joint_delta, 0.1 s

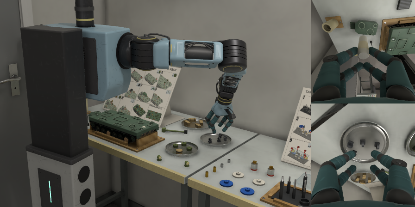R joints 92 62 -123 91 -79 43 58, 505 -312 845, 18 25 -95, -81 59 0, 31, tips 19 -23 131, 19 24 131, -19 24 131, -19 -24 131. L joints 79 61 -80 98 -89 103 -68, 438 315 985, -24 5 -97, -25 -97 2, 17, tips 19 17 131, 19 -16 130, -19 -7 128, -19 8 128. Torso joints 736. Base. Camera -962 -918 1449, 81 51 -30, 53 -85 0

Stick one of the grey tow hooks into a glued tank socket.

R500500500501500500500501t500499500i500500499m500500499r500500499 L508506501361462501350485t500493498i500513495m500501499r500498499 B500500500
